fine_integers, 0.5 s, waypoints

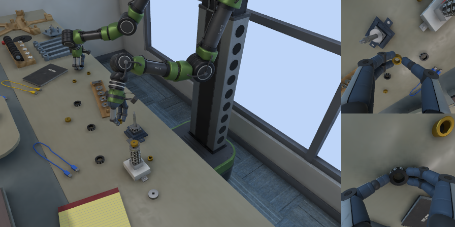R 472 -580 1, 0 0 -100, 67 74 0, 30, tips 0 -24 129, 12 23 131, -12 23 131. L 576 152 131, 1 0 -100, 81 59 1, 13, tips 0 15 145, 12 -14 146, -12 -16 146. Base. Camera 908 947 848, -46 -62 -63, -81 59 1
47204,-57980,74,11345,29272,62,3043,0,-2420,12882,1152,2317,13054,-1152,2349,13063,57558,15220,13129,14142,27988,103,1292,0,1512,14504,1151,-1410,14630,-1152,-1570,14645,0,0,0

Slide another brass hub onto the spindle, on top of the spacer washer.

47218,-57983,73,11344,29270,56,1598,0,-1959,12689,1152,1897,12894,-1151,1955,12920,50420,13450,15722,14900,27704,-206,0,0,725,14191,1152,-829,14441,-1152,-886,14445,-5,8,-3
